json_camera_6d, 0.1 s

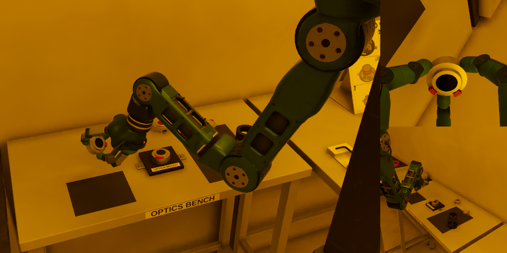R -232 47 1106, -73 27 62, -32 -95 4, 43, tips 0 -25 152, 27 16 152, -28 16 152. Camera 1601, 4 -84 -54
{"arm": {"position": [-0.232, 0.047, 1.106], "rotation": [-0.601, 0.171, -0.781, -0.320, -0.947, 0.039], "gripper": 0.043, "thumb": [0.000, -0.025, 0.152], "index": [0.027, 0.016, 0.152], "middle": [-0.028, 0.016, 0.152]}}

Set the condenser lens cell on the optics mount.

{"arm": {"position": [-0.217, 0.040, 1.118], "rotation": [-0.732, -0.156, -0.663, -0.122, -0.927, 0.353], "gripper": 0.028, "thumb": [0.000, -0.009, 0.145], "index": [0.007, 0.004, 0.143], "middle": [-0.007, 0.005, 0.143]}}
